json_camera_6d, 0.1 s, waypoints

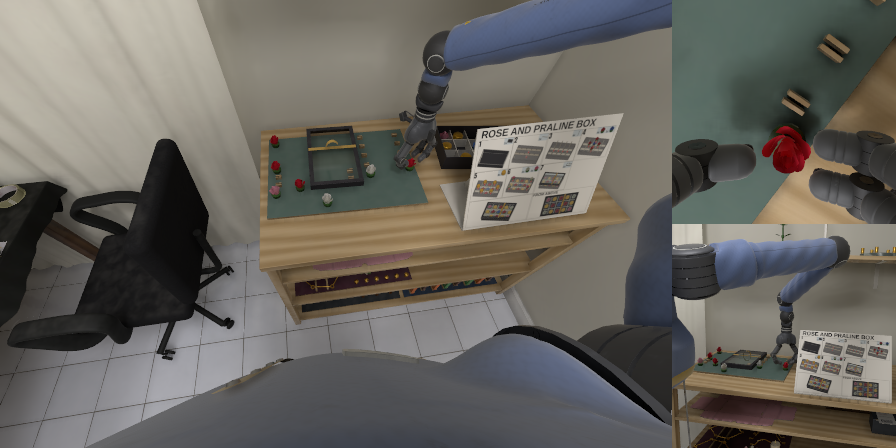R 263 -218 943, 1 55 84, 80 -51 33, 36, tips 0 -30 159, 15 28 160, -15 29 160. Base. Head -6 57. Camera 717, 0 -55 -84
{"arm": {"position": [0.263, -0.218, 0.943], "rotation": [-0.603, -0.664, 0.442, 0.797, -0.508, 0.326], "gripper": 0.036, "thumb": [0.000, -0.030, 0.159], "index": [0.015, 0.028, 0.160], "middle": [-0.015, 0.029, 0.160]}, "base": [0.000, 0.000, 0.000], "head": [-0.103, 0.988]}

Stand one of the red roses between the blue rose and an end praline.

{"arm": {"position": [0.264, -0.215, 0.946], "rotation": [-0.601, -0.667, 0.441, 0.799, -0.506, 0.325], "gripper": 0.037, "thumb": [0.000, -0.030, 0.159], "index": [0.015, 0.028, 0.161], "middle": [-0.015, 0.028, 0.160]}, "base": [0.000, 0.000, 0.000], "head": [-0.101, 0.988]}
